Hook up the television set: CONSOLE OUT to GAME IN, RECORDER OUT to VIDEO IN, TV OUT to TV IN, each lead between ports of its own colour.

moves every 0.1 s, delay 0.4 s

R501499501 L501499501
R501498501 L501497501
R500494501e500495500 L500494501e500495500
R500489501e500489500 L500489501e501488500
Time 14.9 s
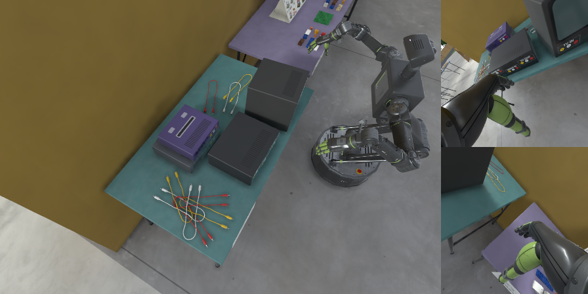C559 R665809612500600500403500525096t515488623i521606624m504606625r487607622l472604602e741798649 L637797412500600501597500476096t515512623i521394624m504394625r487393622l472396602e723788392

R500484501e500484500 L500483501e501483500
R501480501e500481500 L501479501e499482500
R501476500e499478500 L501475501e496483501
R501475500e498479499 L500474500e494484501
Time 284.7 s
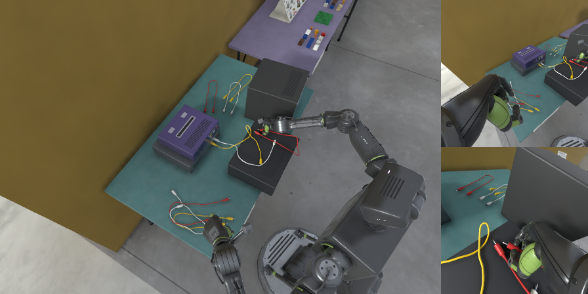C559 R560818459472596496509507599000t517536606i518557608m507545563r490543556l478542551e643745421 L502747307530590530570500429011t518472606i517434608m507457574r490460566l479460559e528736209

R497465481491508501500e498481500
R494473471490510502500e495486498
R492483463489511502500
R492492463489510502500
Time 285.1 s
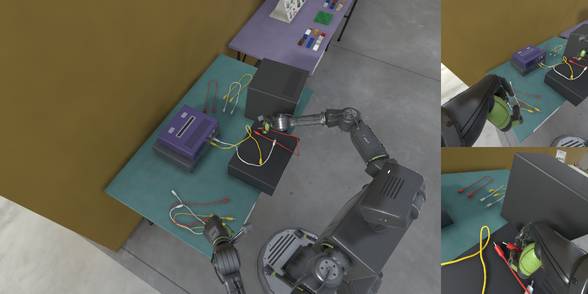C559 R559809456471595492512512599000t517536606i518557608m507545563r490543556l478542551e643740421 L502747307530590530570500429011t518472606i517434608m507457574r490460566l479460559e528736209

R493494468491507502500
R497499481495504501500
hold
R502500500499500500500
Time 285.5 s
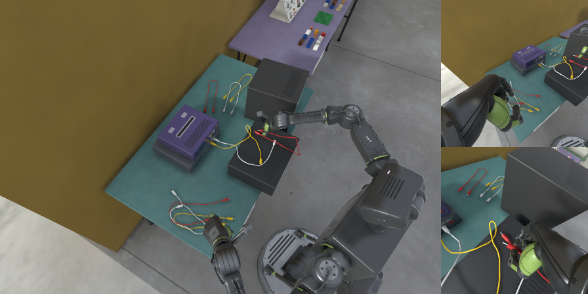C559 R556801443466593484525525593000t517536606i518557608m507545563r490543556l478542551e642736421 L502747307530590530570500429011t518472606i517434608m507457574r490460566l479460559e528737209

R502499500
hold
hold
B506500500
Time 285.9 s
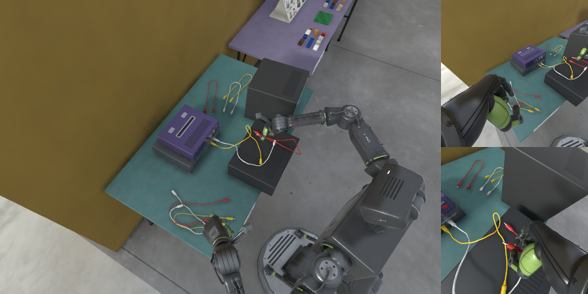C559 R554800437464591480529532590000t517536606i518557608m507545563r490543556l478542551e640736420 L502747307530590530570500429011t518472606i517434608m507457574r490460566l479460559e528736209

B515499500
B526499500
B535498500
B543498500
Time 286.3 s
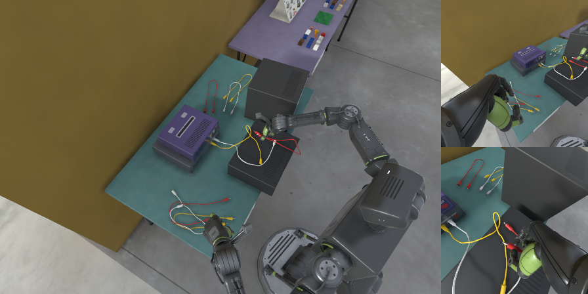C559 R554800437464591480529532590000t517536606i518557608m507545563r490543556l478542551e639736421 L502747307530590531570501429011t518472606i517434608m507457574r490460566l479460559e527736210

B549498500
B552498501
B552497501
R502498499 B552497500
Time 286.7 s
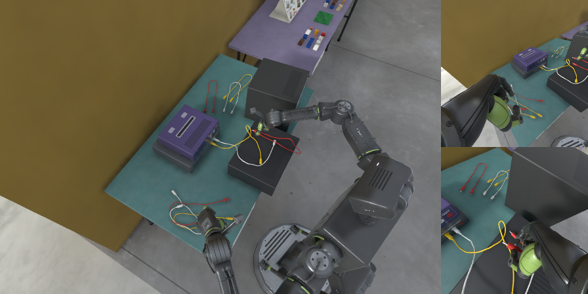C559 R546800446464591480529532590000t517536606i518557608m507545563r490543556l478542551e633736428 L494747316530590531570501429011t518472606i517434608m507457574r490460566l479460559e521736217

B549498500
B544498500
B536498500
B527499500
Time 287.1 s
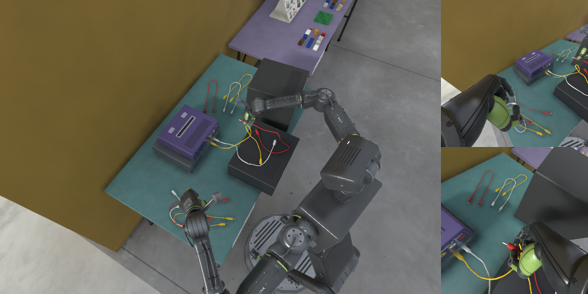C559 R528801465464591479529532590000t517536606i518557608m507545563r490543556l478542551e614736449 L476747336530590530570500429011t518472606i517434608m507457574r490460566l479460559e503736238

B516499500
hold
hold
hold
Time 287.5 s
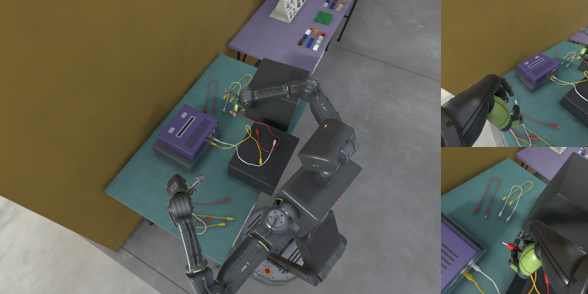C559 R518801477464591479529532590000t517536606i518557608m507545563r490543556l478542551e605736459 L466748348531590530570500429011t518472606i517434608m507457574r490460566l479460559e494736248

hold
hold
hold
hold
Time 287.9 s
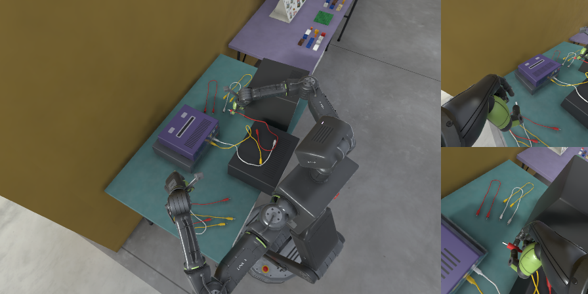C559 R517800478464591480529532590000t517536606i518557608m507545563r490543556l478542551e603736462 L466747348530590531570501429011t518472606i517434608m507457574r490460566l479460559e492736250

hold
R502498499 L503498499
hold
hold
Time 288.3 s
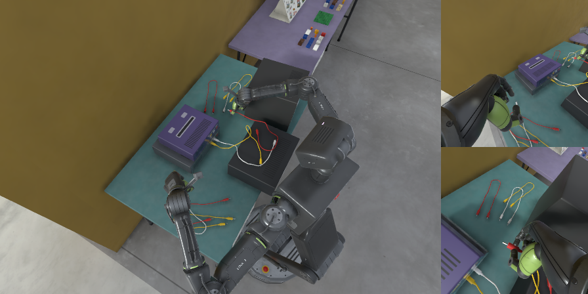C559 R516801479464591479529532590000t517536606i518557608m507545563r490543556l478542551e602736462 L465748349530590530570500429011t518472606i517434608m507457574r490460566l479460559e491736251

hold
hold
R499500488497503501500
R497502475494506502500
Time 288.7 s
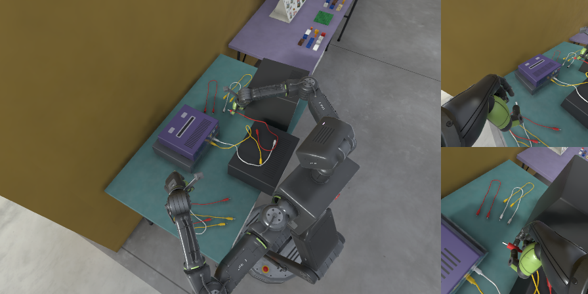C559 R517800478464591479529532590000t517536606i518557608m507545563r490543556l478542551e602736462 L465747349530590530570500429011t518472606i517434608m507457574r490460566l479460559e491736251

R494509465492508503500
R493518461491509504500
R494529467491508504500e492516497
R496538476493506504500
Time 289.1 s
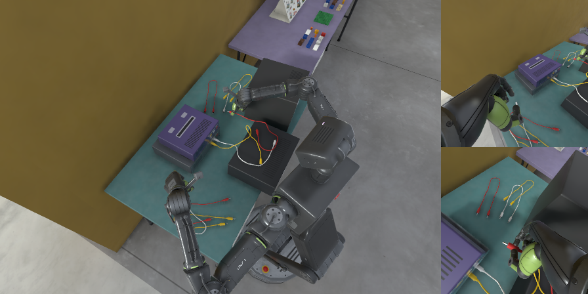C559 R515801473462590477533536587000t517536606i518557608m507545563r490543556l478542551e601737462 L465747349530590530570500429011t518472606i517434608m507457574r490460566l479460559e491736251

R498544484495505503500
R499545488496503502500
R500543493498502501500
R501540496499502501500e494520493
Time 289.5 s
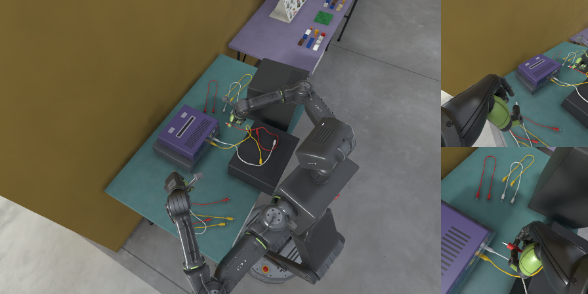C559 R511813459454584472540548578000t517536606i518557608m507545563r490543556l478542551e598745460 L465748349530590530570500429011t518472606i517434608m507457574r490460566l479460559e491737252

R501533497499501501500
R501525499
R502514499
hold
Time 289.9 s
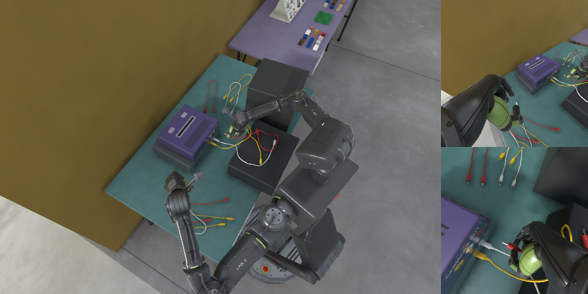C559 R510833455451582470542552574000t517536606i518557608m507545563r490543556l478542551e595756458 L465747349530590530570500429011t518472606i517434608m507457574r490460566l479460559e491737251

hold
R501498501
hold
hold
